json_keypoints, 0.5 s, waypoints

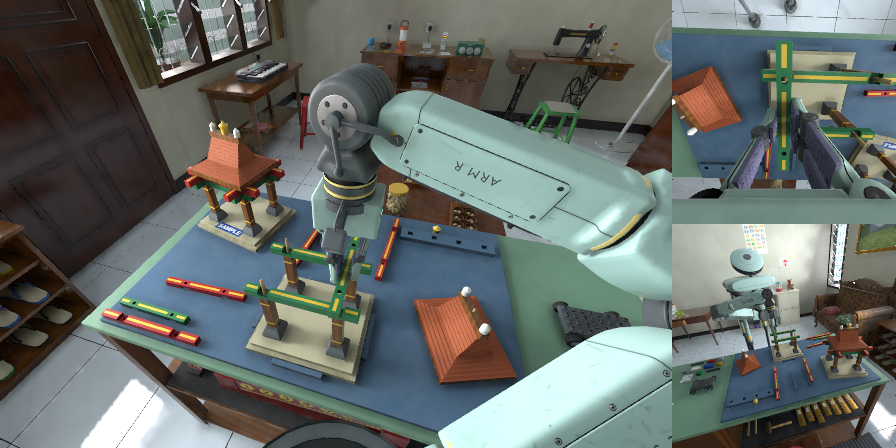R 524 -37 224, -1 0 -100, 31 95 0, 15. Base. Camera 240 -5 567, 75 -4 -66, -6 -100 0
{"arm": {"points": [524.7, -37.2, 343.7, 518.5, -53.7, 223.7, 529.4, -20.4, 223.7]}, "base": [0.0, 0.0, 0.000]}

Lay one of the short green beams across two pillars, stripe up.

{"arm": {"points": [524.8, -37.2, 330.3, 521.8, -46.6, 210.3, 528.6, -27.5, 210.3]}, "base": [0.0, 0.2, 0.000]}
